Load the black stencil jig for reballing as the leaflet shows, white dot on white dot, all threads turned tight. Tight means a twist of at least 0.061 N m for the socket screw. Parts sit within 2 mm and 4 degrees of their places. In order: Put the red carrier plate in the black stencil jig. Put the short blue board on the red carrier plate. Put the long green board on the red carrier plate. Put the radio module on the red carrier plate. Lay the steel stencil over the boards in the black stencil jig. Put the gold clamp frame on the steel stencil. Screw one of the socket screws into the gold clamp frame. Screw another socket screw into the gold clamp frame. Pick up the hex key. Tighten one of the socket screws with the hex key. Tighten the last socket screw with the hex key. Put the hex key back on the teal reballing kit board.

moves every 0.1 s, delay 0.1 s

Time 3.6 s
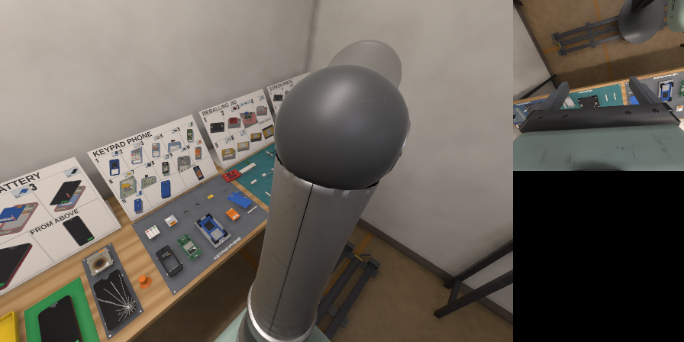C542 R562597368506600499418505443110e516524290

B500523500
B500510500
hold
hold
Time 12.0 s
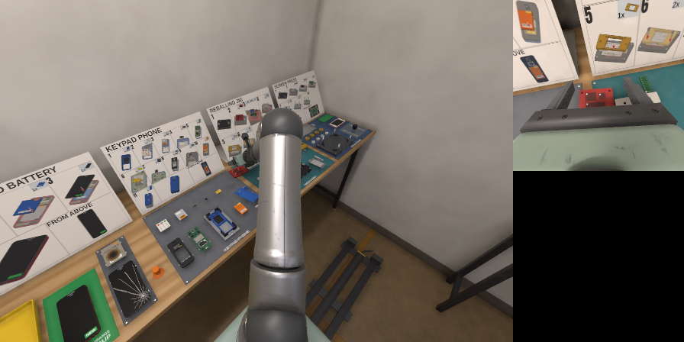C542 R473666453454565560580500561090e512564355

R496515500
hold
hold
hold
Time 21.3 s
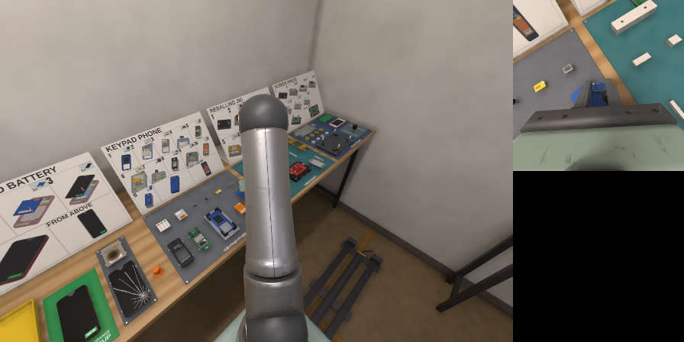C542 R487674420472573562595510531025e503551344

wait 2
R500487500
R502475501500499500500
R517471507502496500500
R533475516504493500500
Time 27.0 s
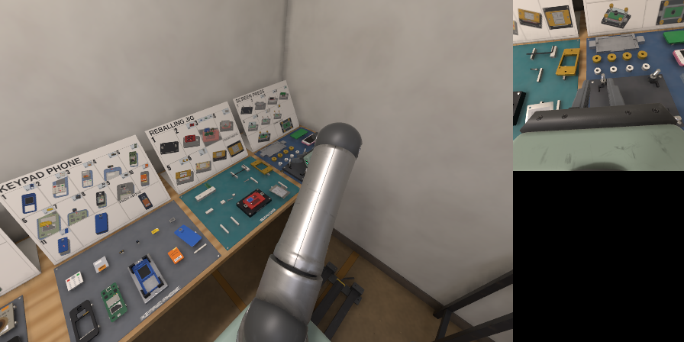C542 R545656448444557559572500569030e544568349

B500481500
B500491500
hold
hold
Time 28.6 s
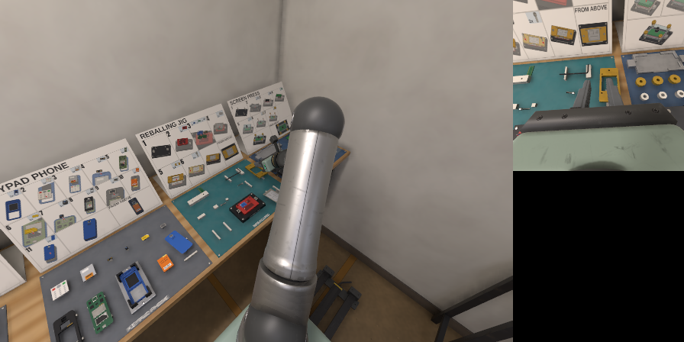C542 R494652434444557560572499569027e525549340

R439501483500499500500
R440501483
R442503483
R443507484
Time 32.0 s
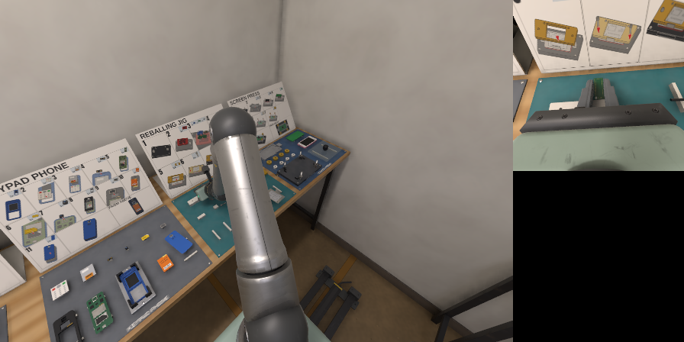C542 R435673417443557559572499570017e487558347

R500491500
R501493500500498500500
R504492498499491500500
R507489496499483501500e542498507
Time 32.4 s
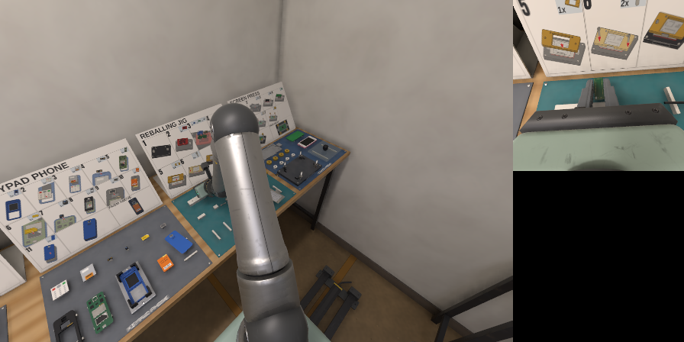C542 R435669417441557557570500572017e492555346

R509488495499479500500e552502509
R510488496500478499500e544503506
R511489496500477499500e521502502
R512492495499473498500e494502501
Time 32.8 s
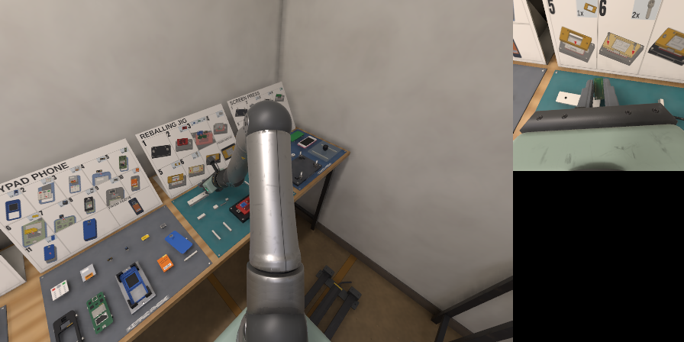C542 R439664415427558537545499590017e508556349

R513495493498467495500e484506505
R514497492498464493500e486512510
R517499492499463491500
R517500491501462491500
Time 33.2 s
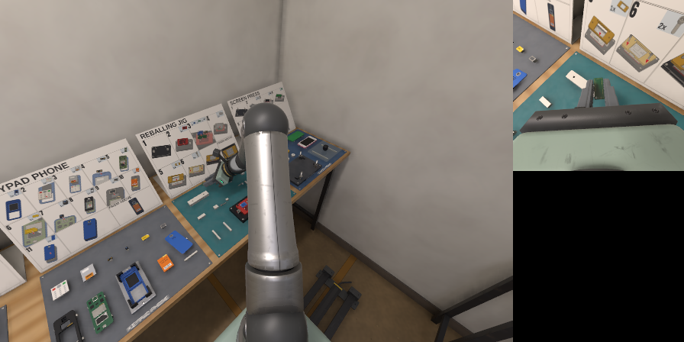C542 R445662412424565497496500600017e502560352

R516501492503461491500
R516501493504461491500
R514500492504461492500
R515500492505461494500
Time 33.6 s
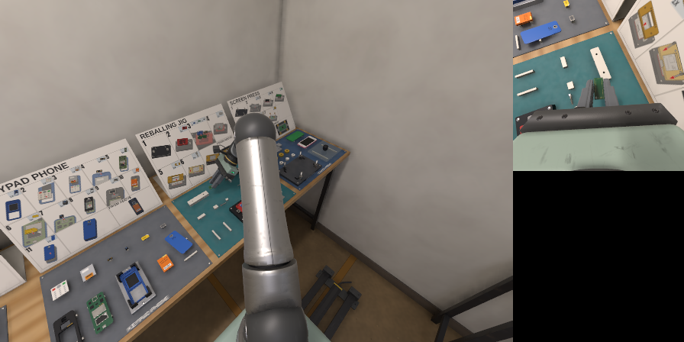C542 R453662408447575461441500581017e496569357

R515501492505461496500
R515500491504460498500
R515500492503460499500
R514500492502460499500
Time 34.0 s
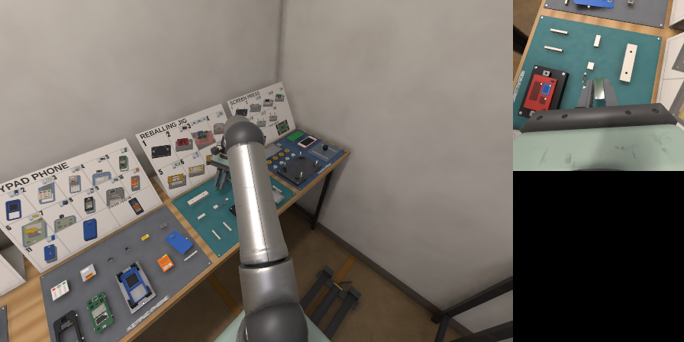C542 R460662405480581445406500533017e489574359

R515500492501460500500
R515500491500460500500
R515500492498461500500e481496492
R515500492497461499500
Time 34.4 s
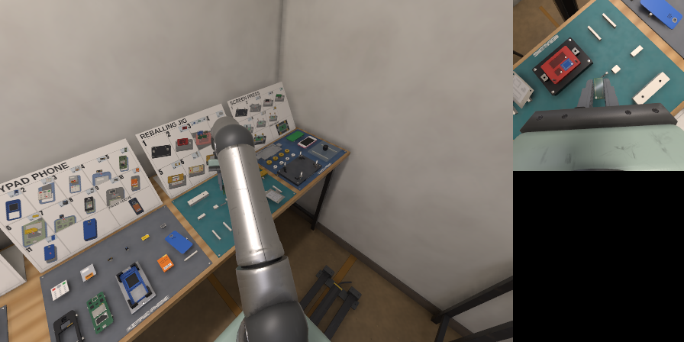C542 R467662402515582444404500473017e482573357

R515501492496461497500
R515500491495460496500
R514500492495461495500
R515500492495461493500
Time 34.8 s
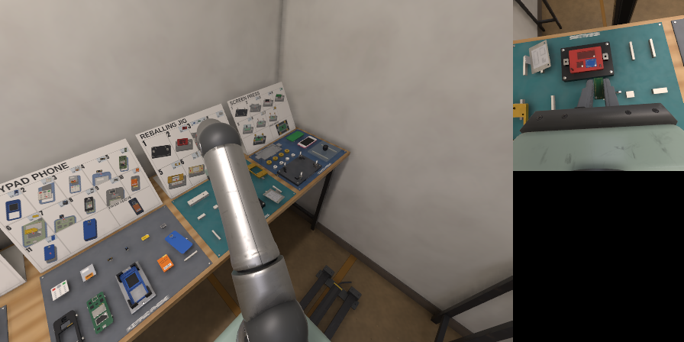C542 R475662398549577459436500423017e476568351

R515500492496461492500
R515500491497462492500
R515501491499463491500
R515502492500463492500
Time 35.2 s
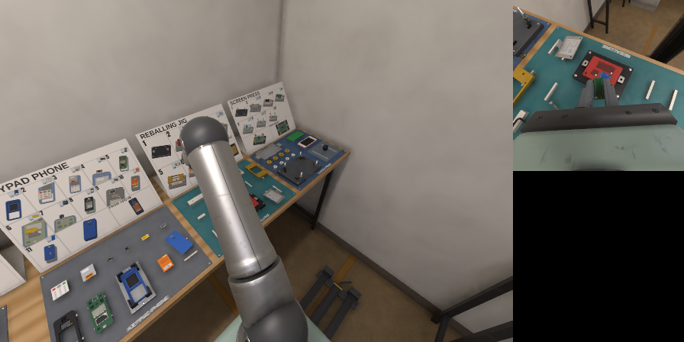C542 R482662395573567492489500401017e470559341

R514503492501464493500e497478476
R515506492502464494500
R515509493502465495500
R513511493501470497500
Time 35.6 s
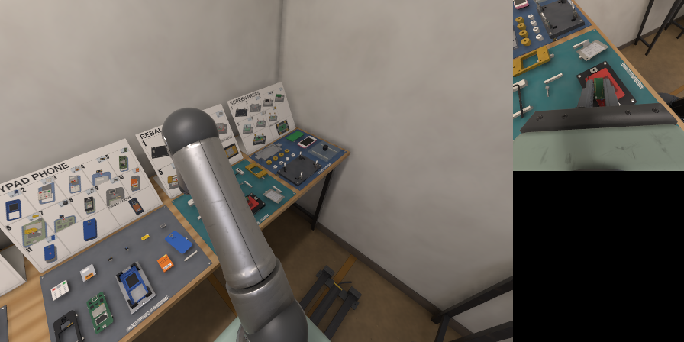C542 R489664392573559536544500410017e468551331

R510512494500476499500
R506509496500485500500
R502504498500494500500
hold
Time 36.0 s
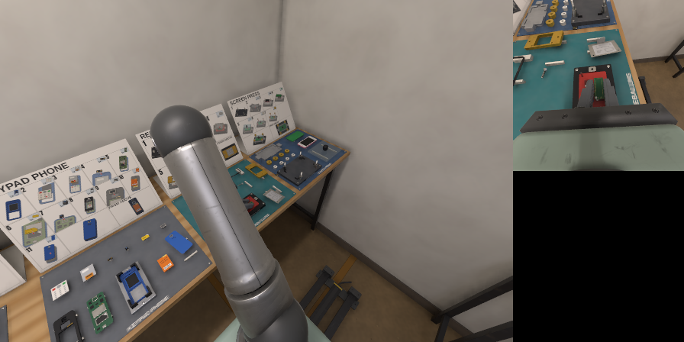C542 R492669389559557556569500428017e468549329

hold
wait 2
R500501500
R500502500
hold
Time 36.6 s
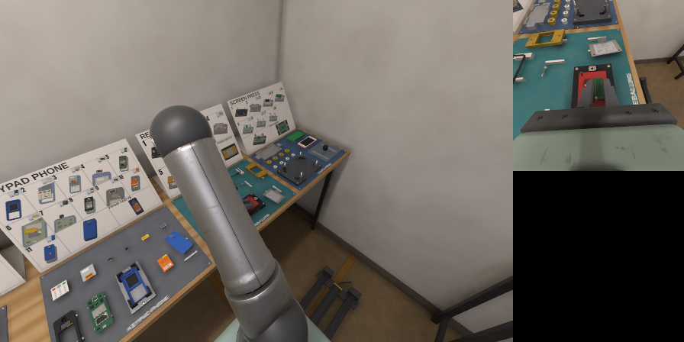C542 R492669389559557556569500428017e467550329

hold
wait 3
R499501499
hold
R500500500
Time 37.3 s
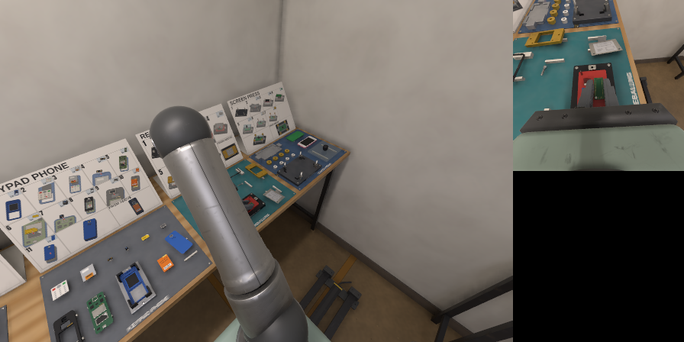C542 R492669389559557556569500428017e467550329

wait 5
R500500500500500500510
R500500500500500500505
hold
hold
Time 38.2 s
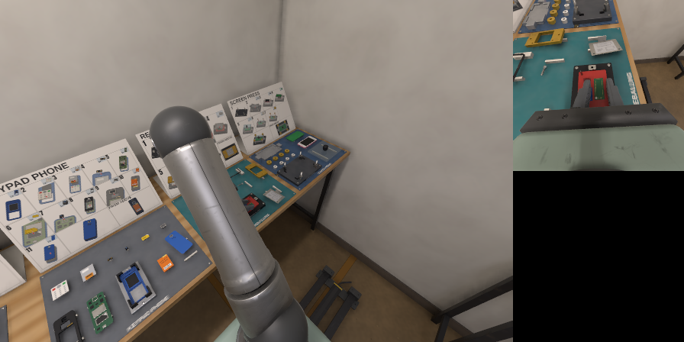C542 R492669389559557556569500428022e467550329

R500499500
R500497500
R504494505
R509489515501501500500
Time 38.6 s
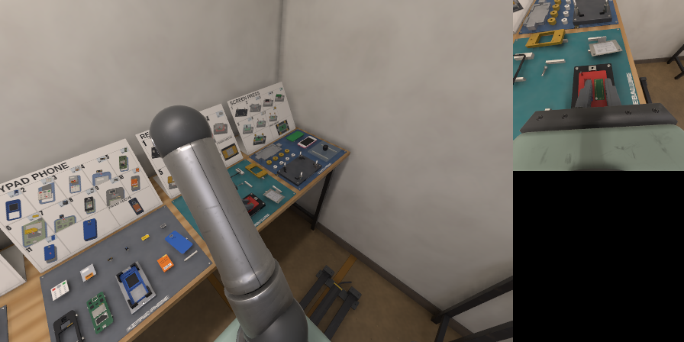C542 R493668390559557556569500428022e468549329

R517488528501501499500
R524492540501502498500
R529496547502503498500
R531498550502502499500
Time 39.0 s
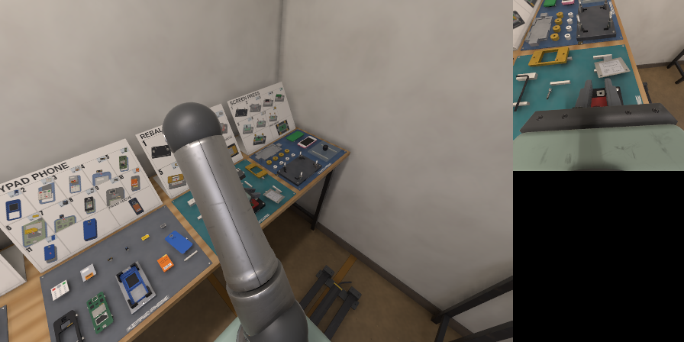C542 R503664406563555555567500425022e473551334

R532499551502502499500
R531500551502502498500e514520526
R530502550502502498500
R530506547502502498500
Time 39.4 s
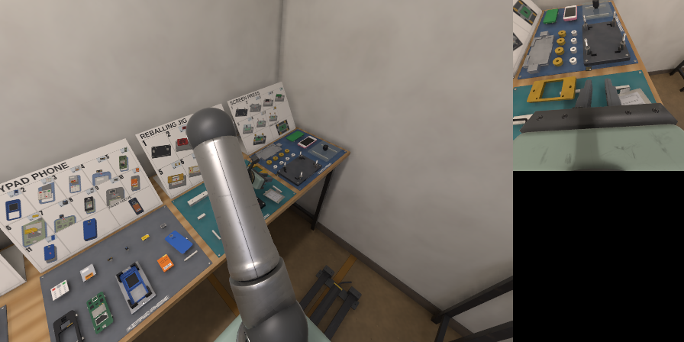C542 R517664429566552554564500423022e479559346

R524510540501502499500
R517515529501501499500
R510513517
hold
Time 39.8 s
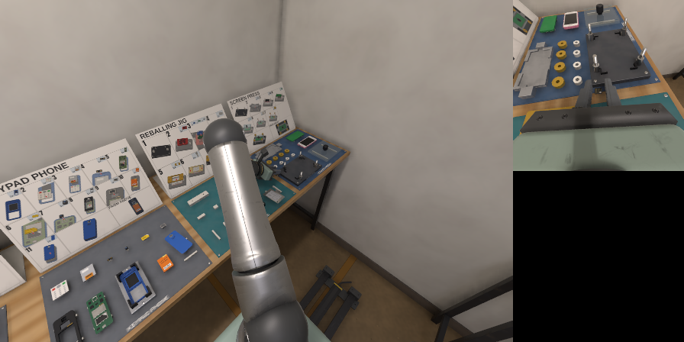C542 R525669442568550554562500422022e482570354

R500501501
hold
hold
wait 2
R499500499
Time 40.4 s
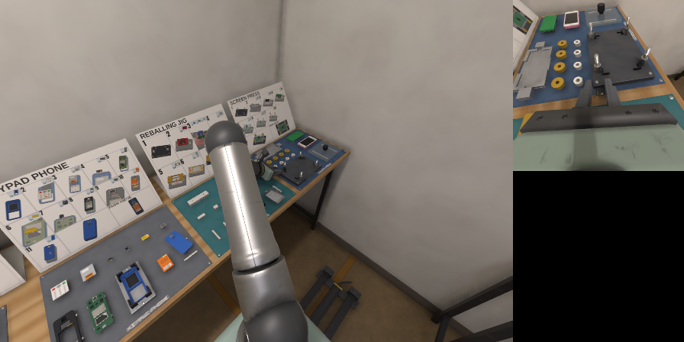C542 R525670443568550554562500422022e482570354

hold
hold
hold
R500505500497500504503
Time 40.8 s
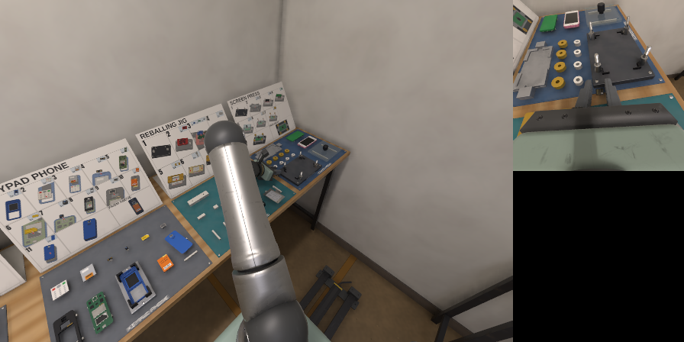C542 R525670443568550554562500422022e481570354

R500511500495500507500
R501512501496500505500
R500511501
R499507500
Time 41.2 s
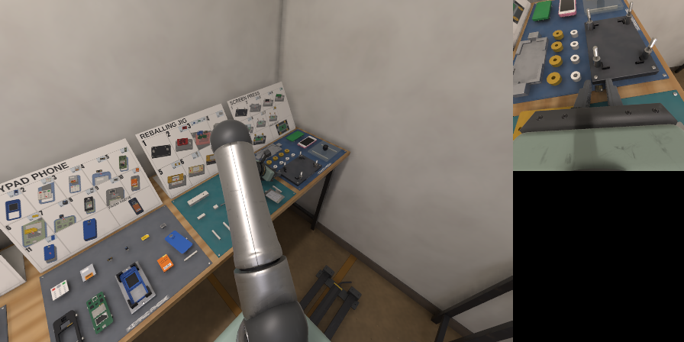C542 R525674443564557551562500422025e485571356

R500503499
hold
hold
R500500500500500500487
hold
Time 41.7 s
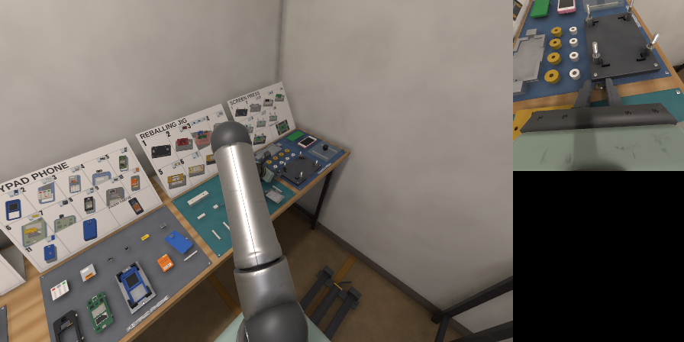C542 R525675443564557551562500422025e484571356

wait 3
R500500500500500500496
hold
hold
R500498500
R499496499500501500500
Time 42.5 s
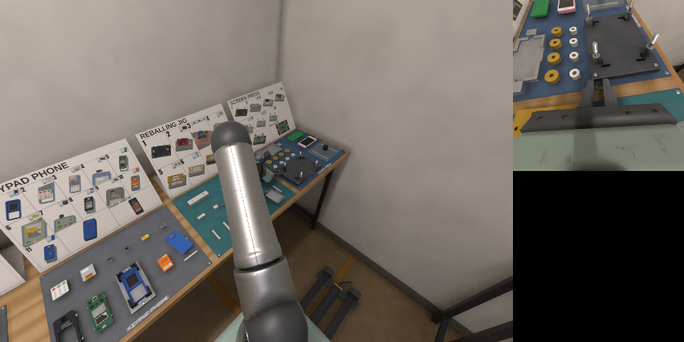C542 R525675443564557551562500422015e484571356

R493492493500508500500
R486489486500515500500
R480491480500524500500
R478494476500532500500
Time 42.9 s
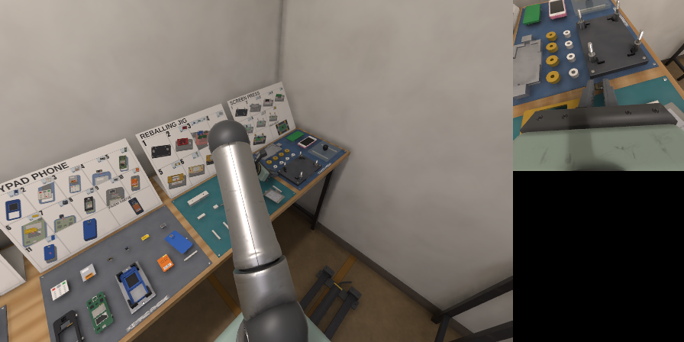C542 R520671437574557536543501410015e482571355

R476498474500535500500
R475500473499536500500e495529513
R475503473499535500500e496532514
R477506475499533500500e497533513
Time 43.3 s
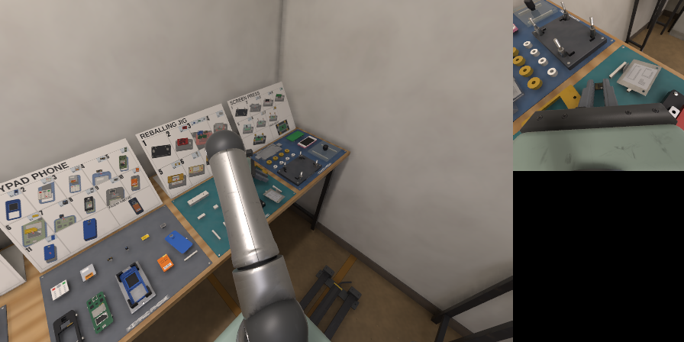C542 R509671425582557493491500400015e479582360

R480508479500526499500e498529511
R485509483500519499500
R492506490500510500500
hold
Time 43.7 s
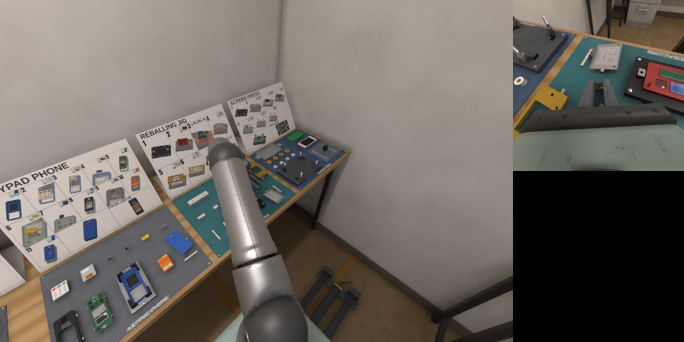C542 R502674418576557470463500407015e479591363

hold
hold
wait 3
R501500501
hold
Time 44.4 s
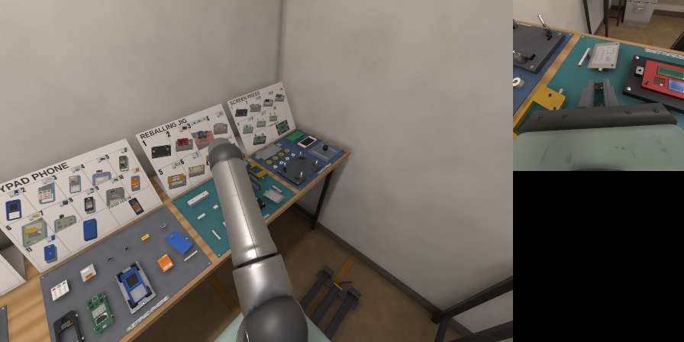C542 R502674418576557470463500407015e479591363

hold
hold
R500502500500501500500
R500503500
R500503500
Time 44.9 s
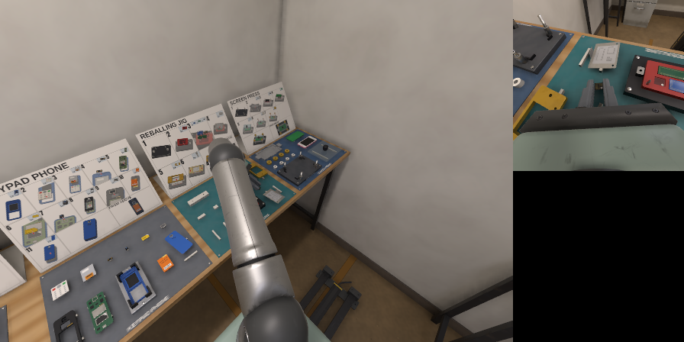C542 R502675418576557469462500407015e479592363

R499502500
hold
hold
hold
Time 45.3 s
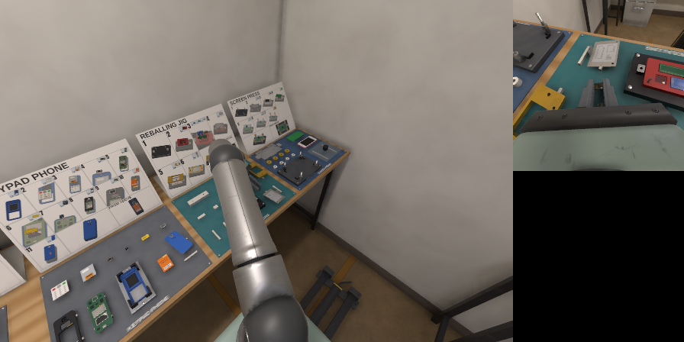C542 R502675418576557469462500407015e479592363

R500500500500500500510
hold
hold
hold
R501496500500495500500
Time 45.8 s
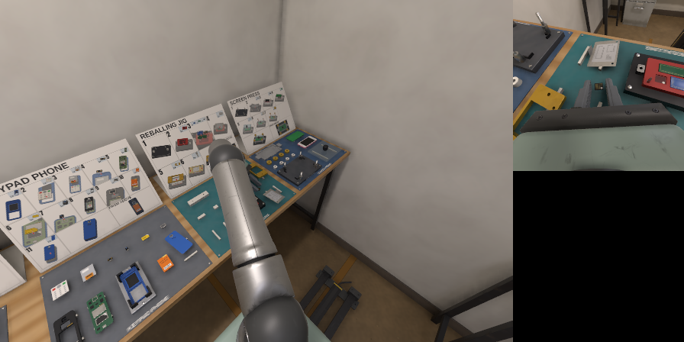C542 R502675418576557469462500407025e479592363

R501487501500487500500
R500482501500477500500
R500485502500467500500
R500490502500462500500
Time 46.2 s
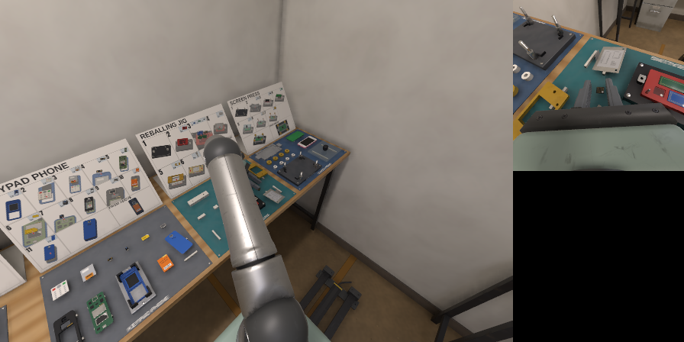C542 R502670419582557490488500401025e476577356

R500495502500459500500
R500498503500458500500e499462472
R500500502500459500500
R500501501500462500500
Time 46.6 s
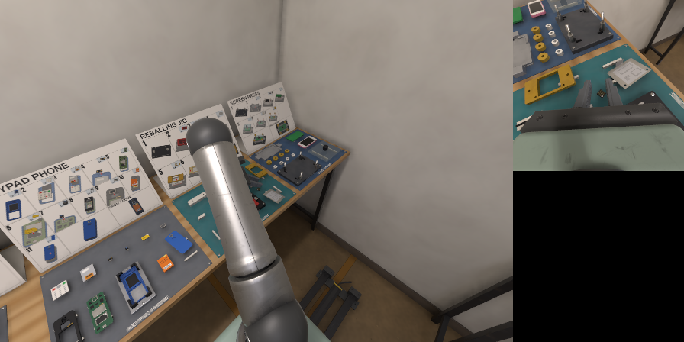C542 R503668420572557540549500413025e474560344

R499502500500467500500
R500502501499470500500
R500504502499474500500
R500505501500478501500
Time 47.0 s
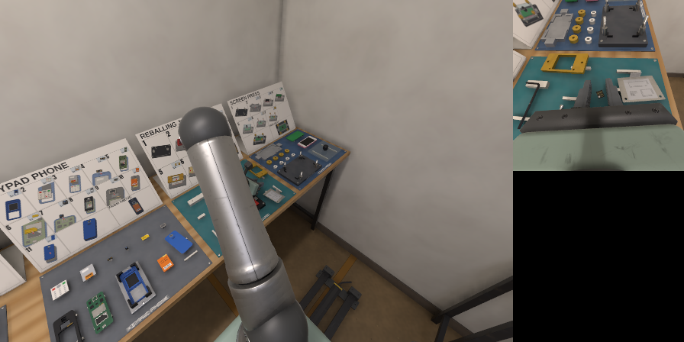C542 R503668420544557569585499447025e478553340

R499503501500485501500
hold
hold
R500500501
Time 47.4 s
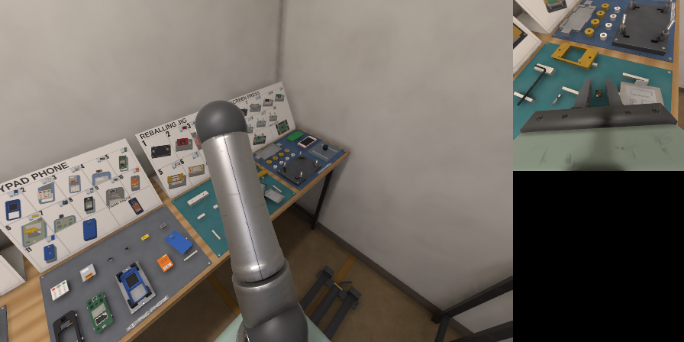C542 R502670420531558576593500462025e483552341

hold
R500505501
R500510501
R499512501
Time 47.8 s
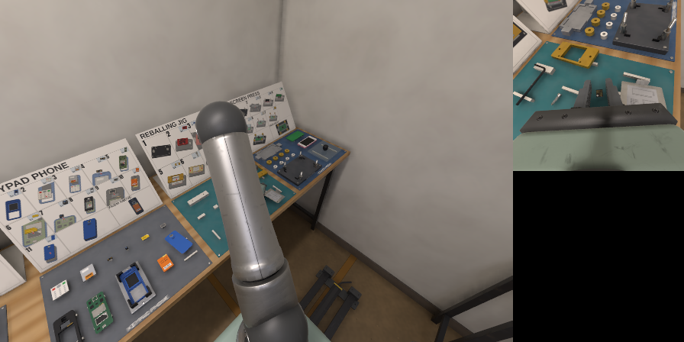C542 R502672420531558576593500462025e482554342

R499511500
R500507500
hold
R500502500
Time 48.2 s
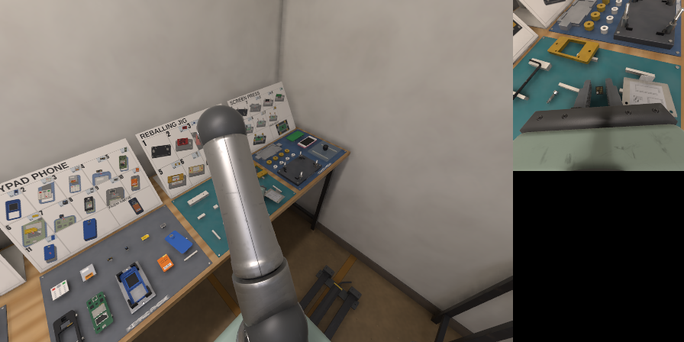C542 R502675421531558576593500462025e482556344

R500502500500500500485
hold
hold
hold
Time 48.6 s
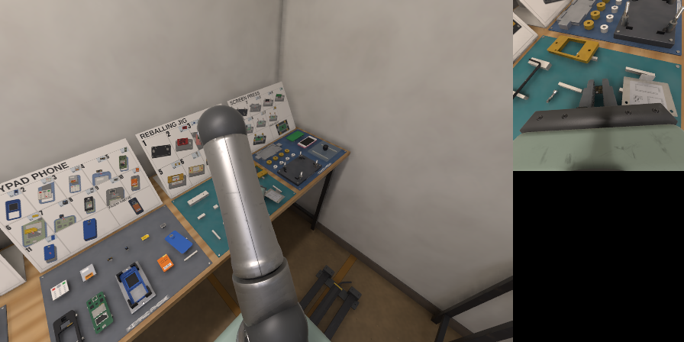C542 R502675420531558576593500462013e482556344

hold
R500501500501500499496
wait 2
R500487500
R499474498500501500500
R493469484500509500500
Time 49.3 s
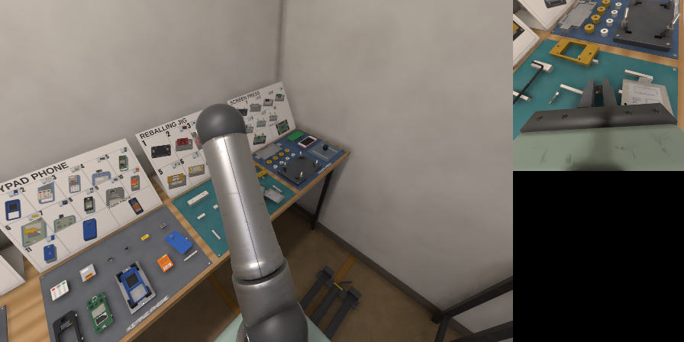C542 R502669420531557576592500462013e482552341

R486472468500517500500
R480485455500523500500
R480500452500525500500
R484514463499519499500
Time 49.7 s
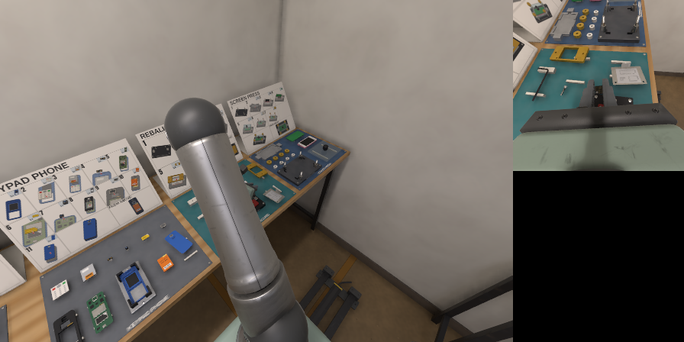C542 R494662403552557563576501436013e471547328

R491520479499512499500
R497514491
R499505497
hold
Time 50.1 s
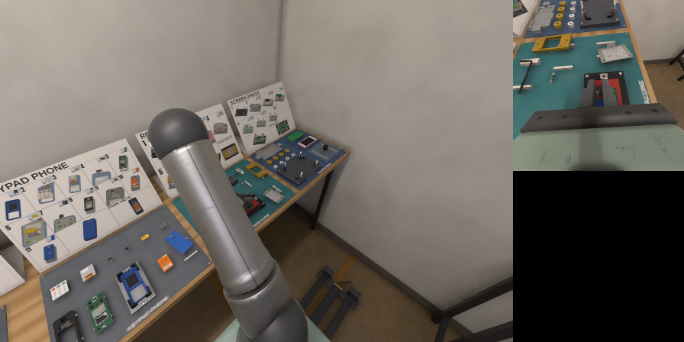C542 R492668397559557557569500428013e466551330

hold
hold
hold
R499501500
R499502500
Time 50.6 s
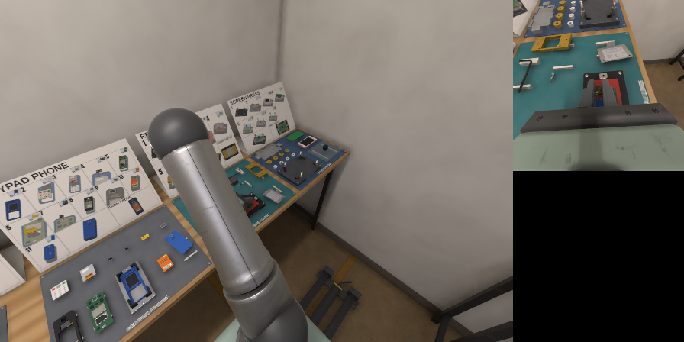C542 R492668397559558557569500428013e466551330

hold
R500501500
R500501500
R500501500
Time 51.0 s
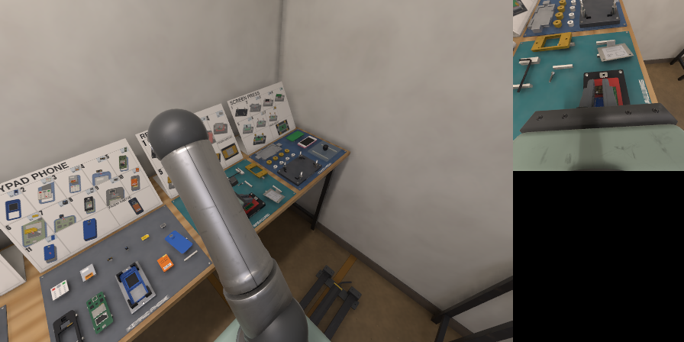C542 R492669397559558557569500428013e466551330

hold
hold
R500501500500500500510
R500501500500500500505
R500500500
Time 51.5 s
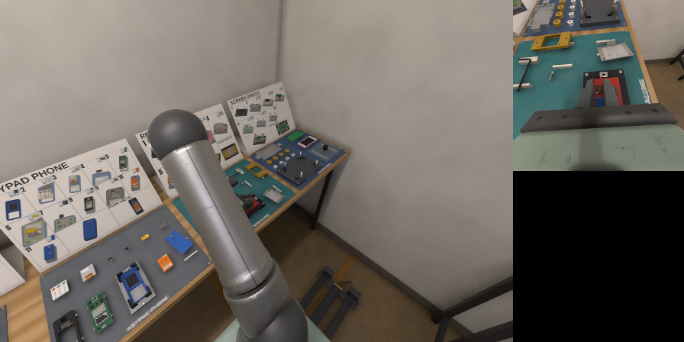C542 R492669397559558557569500428018e465552330

hold
R500494500
R500483500
R501481500
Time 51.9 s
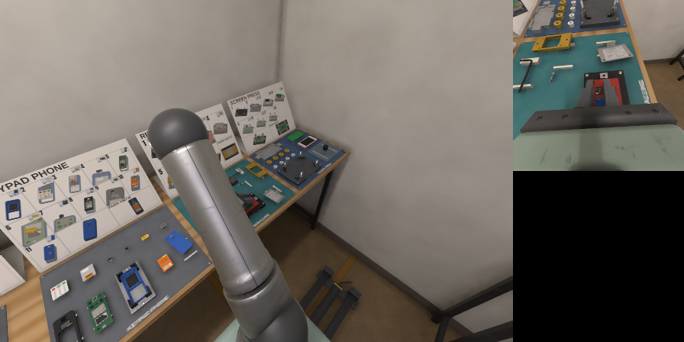C542 R492666397559558557569500428018e467549328

R501490500
hold
hold
R511494506500499501516
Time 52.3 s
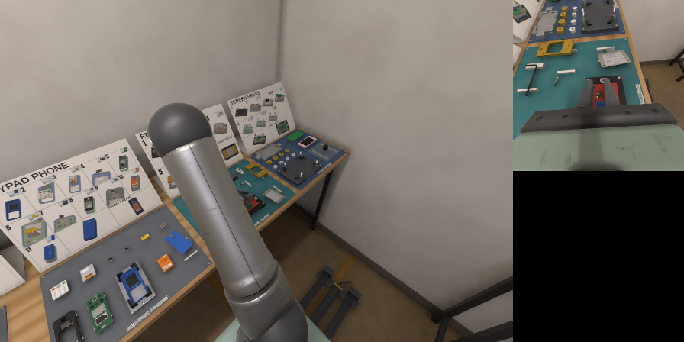C542 R492663397559558557569500428018e468547327

R524488513499497502500
R539489520498495504500
R548496526497493505500
R550506527497492505500
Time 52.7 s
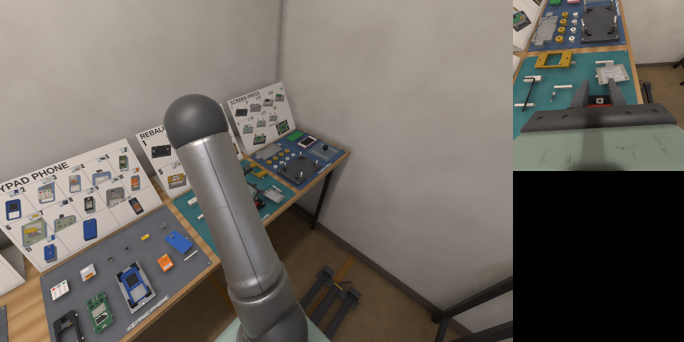C542 R508659406552562559574502433034e479543328

R546515524497493504500
R534522518498495503500
R521523511499497502500
R509515505
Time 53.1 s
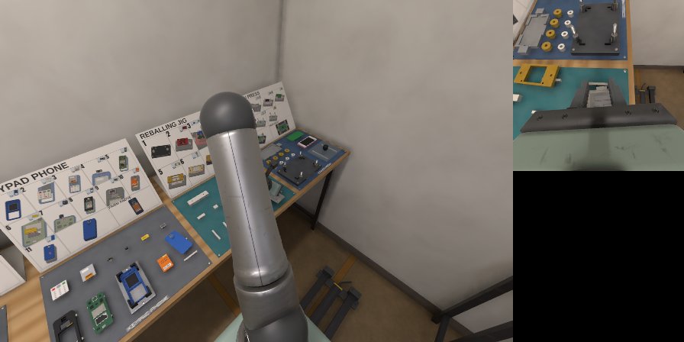C542 R523668414544566560579503439034e488548338

hold
hold
hold
hold
R500506500
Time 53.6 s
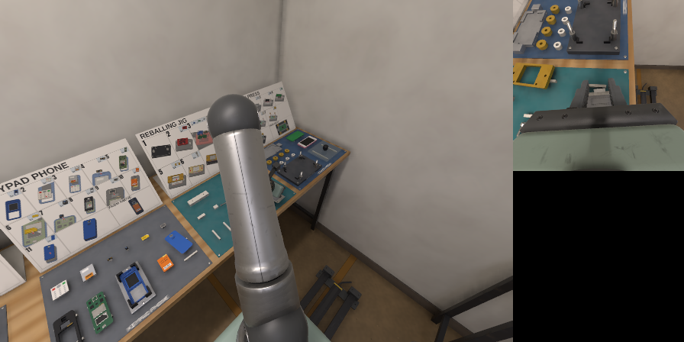C542 R524669414544566561579503439034e489549339

R500511500
R500512501
R500510500
R500506500
